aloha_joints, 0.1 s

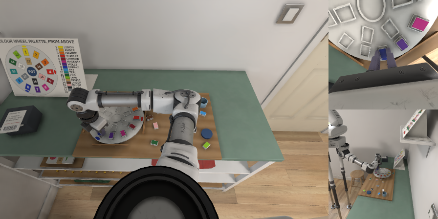R joints 27 72 -94 112 72 -93 124, 622 235 40, 1 1 -100, -62 -79 -1, 18. Torso joints 686. Base. Head -7 53. Camera 243 -9 669, 60 -7 -80, -12 -99 0
[0.466, 1.261, -1.641, 1.961, 1.254, -1.619, 2.160, 0.16, 0.686, 0.000, 0.000, 0.000, -0.121, 0.926]

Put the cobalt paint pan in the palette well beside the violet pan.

[0.463, 1.257, -1.646, 1.955, 1.248, -1.614, 2.159, 0.30, 0.686, 0.000, 0.000, 0.000, -0.120, 0.926]
